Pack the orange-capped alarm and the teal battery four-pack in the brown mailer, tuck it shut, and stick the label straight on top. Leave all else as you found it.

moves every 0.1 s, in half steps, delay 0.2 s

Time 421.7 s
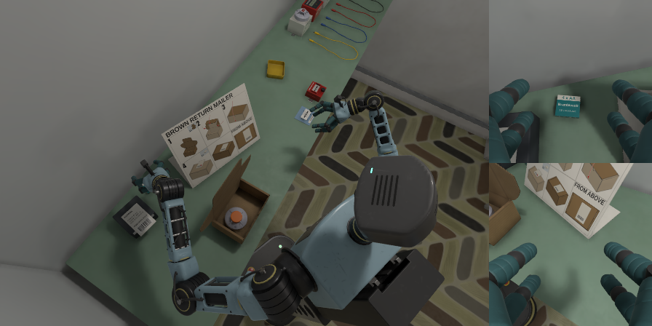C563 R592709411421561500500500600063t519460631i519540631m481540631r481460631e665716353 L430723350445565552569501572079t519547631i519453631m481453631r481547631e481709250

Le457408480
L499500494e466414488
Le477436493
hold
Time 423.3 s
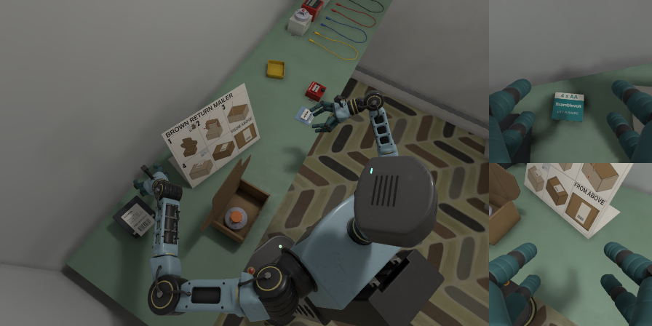C563 R592709411421562500500500600063t519460631i519540631m481540631r481460631e665716353 L426742353445566551568500573076t519547631i519454631m481454631r481547631e471693250

L478582518t500497500i500503500m500503500r500496500e523532554
L481564514t500496500i500507500m500507500r500494500e520524547
L481548512t500497500i500503500m500503500r500497500
L486532509t500494500i500509500m500508500r500492500
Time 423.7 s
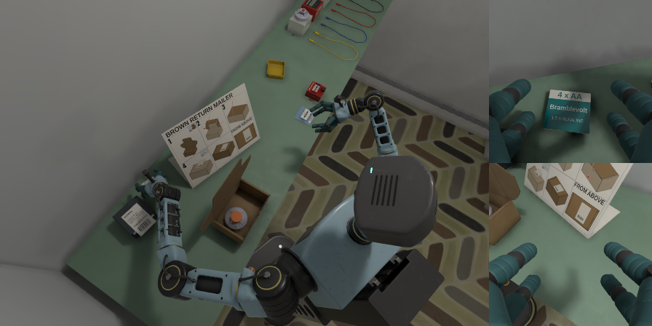C563 R592709411421562500500500600063t519460631i519540631m481540631r481460631e665716353 L421759357445566551568500573075t519546631i519455631m481455631r481546631e475699259

L490520506t500499500i500499500m500499500r500500499
L496510501t500501500r500501500
hold
hold
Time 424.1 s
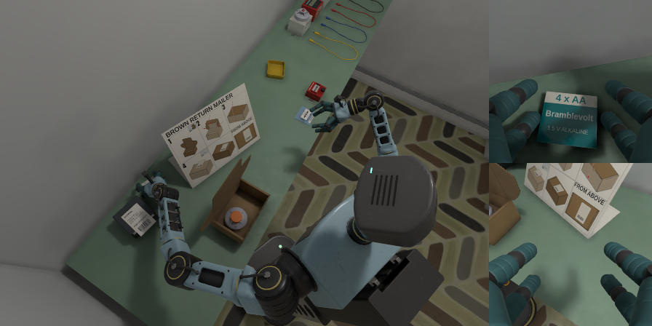C563 R592709411421562500500500600063t519460631i519540631m481540631r481460631e665716353 L418766359445566551568500573063t519540631i519461631m481461631r481540631e477702265

Lt500495500i500505500m500505500r500495500
Lm500505500r500495500
Lt500495500i500505500r500495500
Lt500495500i500505500m500505500r500495500
